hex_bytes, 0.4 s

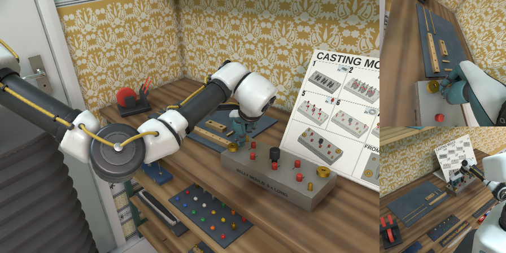R 92 459 708, 1 100 3, -11 -3 99, 0, tips 9 49 120, 17 51 125, 7 44 65, -10 40 58, -21 40 52. Base. Camera 522, -5 48 87, 99 10 0

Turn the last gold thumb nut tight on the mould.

8017F87FD7F07EBAABFFF7E978784B7E787A86E7FA8137D580580B7DA7F98117DE800800800
